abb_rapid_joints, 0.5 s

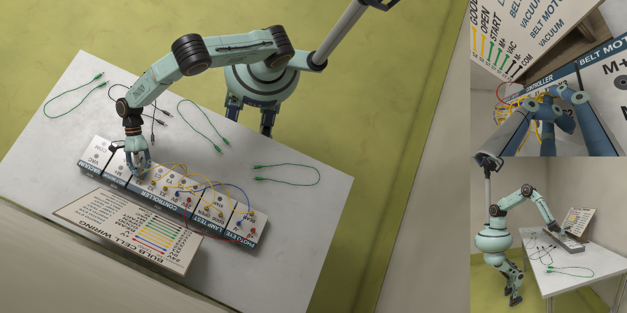R joints 60 54 88 88 64 40, 453 -435 93, 84 23 -48, -47 -11 -87, 16, tips 0 28 101, 9 4 147, -9 4 148. Torso joints 269. Base. Camera 809 -206 1531, -31 8 -95, -9 99 11
MoveAbsJ [60.4,53.9,88.1,88.2,64.4,40.2], vmax, fine, tool0;
g_MoveTo 15.6;
Set_thumb [0.0,27.8,101.0];
Set_index [8.7,4.2,147.4];
Set_middle [-9.1,4.0,147.6];
Set_torso [269.1];
Set_base [0.0,0.0,0.0];

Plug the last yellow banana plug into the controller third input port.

MoveAbsJ [60.5,53.7,88.1,88.0,64.5,40.3], vmax, fine, tool0;
g_MoveTo 17.4;
Set_thumb [0.0,27.7,99.2];
Set_index [14.5,8.1,147.3];
Set_middle [-15.1,7.6,147.5];
